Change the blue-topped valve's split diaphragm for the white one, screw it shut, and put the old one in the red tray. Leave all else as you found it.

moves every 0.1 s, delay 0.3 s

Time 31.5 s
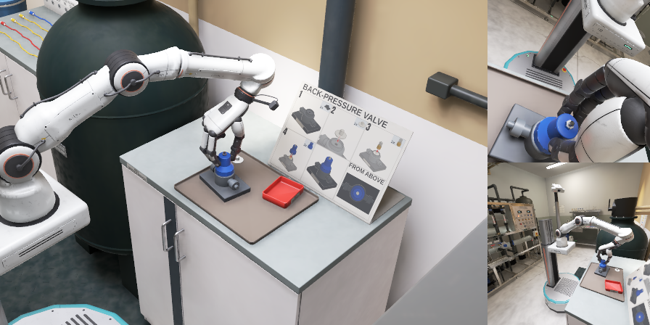C536 R489772630500600501416500446026t527542676i533593678m508586678r486559581l469559574e427685603

R502500503498447499500
R502500504499446499500
R502500504499447499500t505533488r500501499
R502500504500448499500
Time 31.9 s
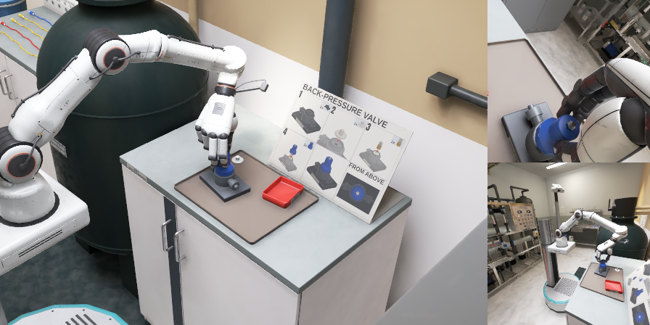C536 R489772629499600500480500402026t519543675i535592677m509589678r486560580l469559572e415672607

R501500505500449499500
R501500505500449499500t508534488
R501500505500450499500
R500500505500450499500
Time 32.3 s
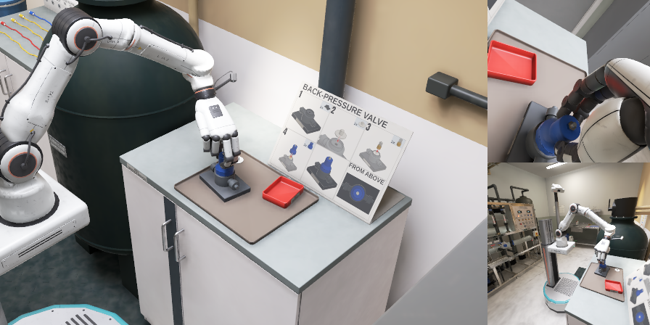C536 R489772628499600499555500416026t517542675i534591677m508589678r486561579l469559572e400656601

R500501505500452499500
R499501505501461499500t505520494i498490497m500488495
R499501506501480499500t500502500i500499500m500499500
R499501506t500499500i500501500m500501500
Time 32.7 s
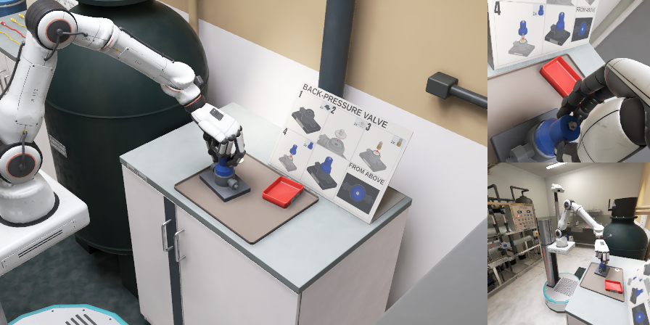C536 R489772628499600498597500475026t518542675i534591677m508589678r486561579l469559572e389645589

Rt500499500i500502500m500501500
Rt502499500i500502500m500501500
R499501504501500500500t502498500i500503500m500501500
Rt502494500i500506500m500507499r500499502l500499502
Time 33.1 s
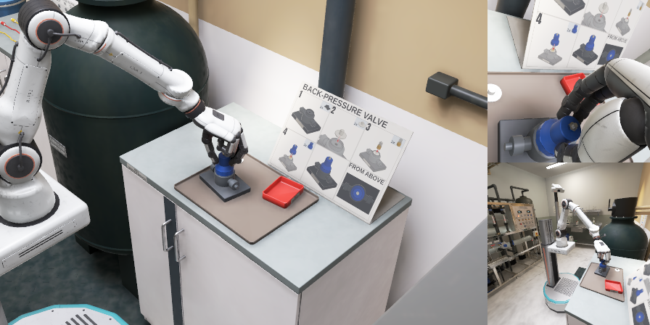C536 R490772628500600499600500501030t516540676i534592677m508591678r486561579l469559572e386643584

Rt503495501i500504501m501508499r500497509l501497508
Rm501508499r500499507l501498505
R500501502501509500500i499501501m501503500r500499504l502496505
R500500502501528500500t501500500i499501500m500499500r500497505l501499506
